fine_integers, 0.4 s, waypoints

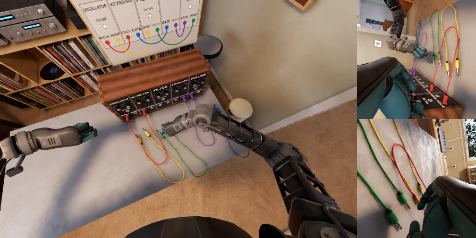R 418 32 921, 49 36 -79, -60 80 -1, 13, tips 18 27 107, 17 67 108, 7 43 74, -10 40 66. L 381 329 1078, 65 -10 -75, 14 99 -1, 14, tips 17 -27 107, 17 -67 108, 6 -43 75, -10 -40 66. Base. Head -5 68. Camera 216 -5 1515, 37 -3 -93, -8 -100 0
41774,3225,92124,-7958,23766,2617,1321,1751,2687,10665,1725,6686,10765,665,4330,7372,-972,4040,6638,38083,32891,107792,1666,24154,-708,1362,1719,-2672,10665,1748,-6738,10765,633,-4329,7459,-1019,-4007,6635,0,0,0,-822,11882

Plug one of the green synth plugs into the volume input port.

42453,3735,86674,-7947,23770,2635,1331,1742,2707,10664,1687,6752,10770,665,4333,7384,-970,4001,6610,38128,32873,107806,1664,24147,-712,1392,1732,-2632,10673,1774,-6706,10833,559,-4335,7398,-1019,-4007,6644,-1,-2,0,-819,11881
